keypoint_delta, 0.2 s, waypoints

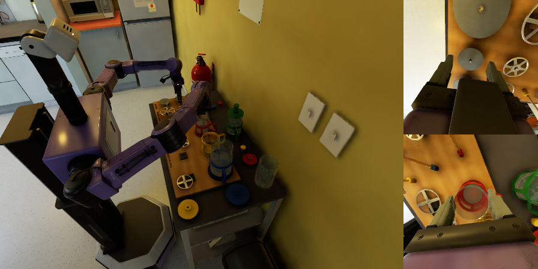R -19 702 856, -1 95 31, 100 0 4, 67. L -177 765 1152, 0 100 0, 29 0 -96, 71. Base. Camera 818, -2 70 71, 100 3 0

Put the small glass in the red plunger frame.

R500510500506500501494500500 L500500500 B500500500
